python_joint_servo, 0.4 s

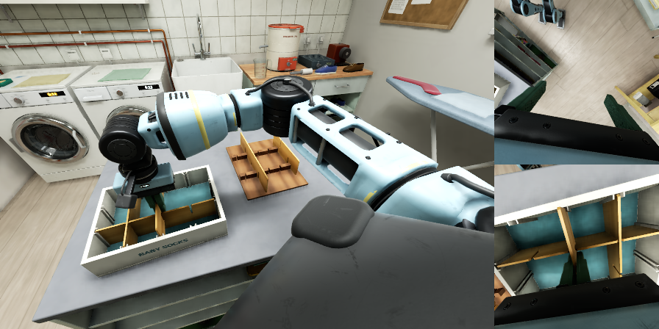R joints 124 27 -98 90 94 -84 89, 546 -116 70, 1 0 -100, 44 90 1, 3. L joints 28 116 26 118 124 -97 37, 356 385 291, 0 0 -100, 0 100 0, 110. Torso joints 378. Base. Head -46 41. Camera 183 -61 468, 52 -55 -65, -72 -69 0
right.servo_j([2.159, 0.466, -1.714, 1.574, 1.639, -1.459, 1.554])
right.gripper.move(0.003)
left.servo_j([0.487, 2.016, 0.457, 2.067, 2.169, -1.699, 0.645])
left.gripper.move(0.110)
torso.move(0.378)
base.move(0.000, 0.000, 0.000)
head.move(-0.805, 0.713)

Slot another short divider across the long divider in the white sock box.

right.servo_j([2.138, 0.466, -1.725, 1.577, 1.617, -1.441, 1.559])
right.gripper.move(0.000)
left.servo_j([0.485, 2.018, 0.458, 2.065, 2.170, -1.699, 0.645])
